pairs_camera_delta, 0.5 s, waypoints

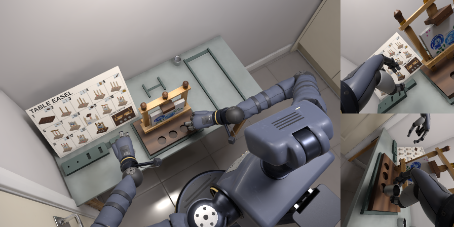R 106 48 1375, -30 5 95, -94 17 -30, 32, tips 15 22 124, 24 69 126, 5 70 125, -10 43 56, -22 42 51. L -176 125 1243, -14 4 99, 31 95 1, 38, tips 15 -20 124, 23 -73 126, 6 -73 125, -10 -41 66, -22 -40 59. Base. Camera 1405, 1 -39 -92

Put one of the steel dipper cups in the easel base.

R: position x=-108 y=+50 z=-6 rotation rx=+4.9 ry=+3.5 rz=-10.2 grip=-15 thumb thumb_x=+2 thumb_y=+23 thumb_z=-6 index index_x=-2 index_y=-13 index_z=-3 middle middle_x=+0 middle_y=-9 middle_z=-3 ring ring_x=+0 ring_y=+0 ring_z=+1 little little_x=+0 little_y=+0 little_z=+0 | L: position x=+0 y=+0 z=+0 rotation rx=+0.0 ry=+0.1 rz=+0.0 grip=+1 thumb thumb_x=+0 thumb_y=+0 thumb_z=+0 ring ring_x=+0 ring_y=+0 ring_z=-1 little little_x=+0 little_y=+0 little_z=+0
